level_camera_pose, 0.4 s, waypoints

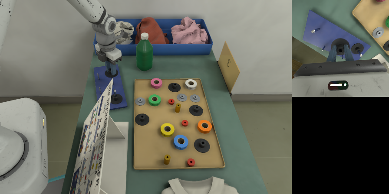R -145 622 706, 1 100 0, 74 -1 -67, 22. Base. Camera 720, 1 75 66, 100 -1 0
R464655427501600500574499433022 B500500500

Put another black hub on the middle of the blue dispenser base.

R464658427502600499574497433017
